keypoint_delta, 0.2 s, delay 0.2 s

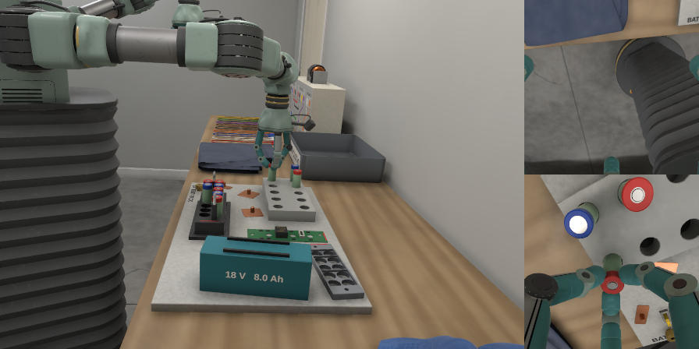R 46 293 1018, 0 100 0, -79 0 -62, 15, tips 0 -15 145, 14 8 145, -14 7 146. L -212 48 1219, 0 100 0, 47 0 -88, 142, tips 0 82 147, 71 -41 147, -71 -41 147. Base. Camera 379, 2 30 95, 100 -6 0

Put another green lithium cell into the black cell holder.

R492439488489500492512500510t500513493i481489489m520489488 L500500500 B500500500
